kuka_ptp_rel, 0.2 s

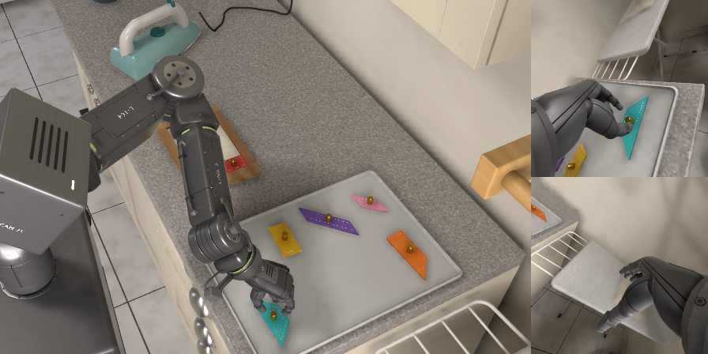R joints -4 112 16 121 91 -58 42, 461 -334 1184, 0 0 -100, 100 0 0, 81, tips 13 -10 103, 18 89 104, 3 90 105, -11 90 102, -24 88 86. L joints 90 38 -114 135 34 -65 84, 389 40 960, 0 0 -100, -87 50 -1, 16, tips 13 -19 104, 12 -59 106, 6 -37 62, -8 -33 55, -18 -33 50. Torso joints 778. Base. Camera 159 -494 1937, 25 63 -73, 93 -37 0

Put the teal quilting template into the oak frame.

L: PTP_REL {A1 0.04, A2 0.18, A3 -0.04, A4 -0.02, A5 0.01, A6 0.15, A7 -0.14}
